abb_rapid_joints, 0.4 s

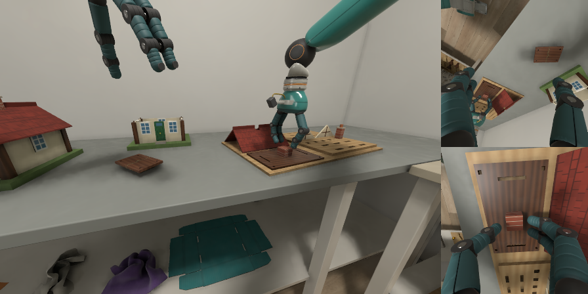R joints 71 128 -75 117 109 -55 30, 322 -530 63, 2 -1 -100, 92 -40 2, 43, tips 0 -31 146, 12 30 147, -12 30 147. L joints 142 29 -85 85 -65 72 95, 441 -160 238, 5 -25 -97, 99 17 0, 126, tips 0 75 145, 12 -74 147, -12 -74 147. Torso joints 380. Base. Head -46 18. Camera 160 -67 187, 66 -68 -31, -72 -70 0
T_ROB_R: MoveAbsJ [70.8,128.2,-75.4,117.3,108.6,-54.6,29.7], vmax, fine, tool0;
T_ROB_R: g_MoveTo 43.4;
T_ROB_R: Set_thumb [0.0,-30.9,145.6];
T_ROB_R: Set_index [11.5,29.6,146.7];
T_ROB_R: Set_middle [-11.5,29.7,146.6];
T_ROB_L: MoveAbsJ [141.8,29.0,-84.6,84.8,-65.0,72.2,94.5], vmax, fine, tool0;
T_ROB_L: g_MoveTo 126.1;
T_ROB_L: Set_thumb [0.0,75.1,145.4];
T_ROB_L: Set_index [11.5,-74.0,146.6];
T_ROB_L: Set_middle [-11.5,-74.0,146.6];
Set_torso [379.5];
Set_base [0.0,0.0,0.0];
Set_head [-45.8,18.0];

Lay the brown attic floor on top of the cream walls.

T_ROB_R: MoveAbsJ [68.9,125.4,-76.6,116.6,106.2,-52.0,31.3], vmax, fine, tool0;
T_ROB_R: Set_thumb [0.0,-31.0,145.6];
T_ROB_R: Set_index [11.5,29.7,146.7];
T_ROB_R: Set_middle [-11.5,29.8,146.5];
T_ROB_L: MoveAbsJ [141.8,29.1,-84.6,84.9,-65.0,72.2,94.5], vmax, fine, tool0;
Set_base [0.2,0.0,0.0];
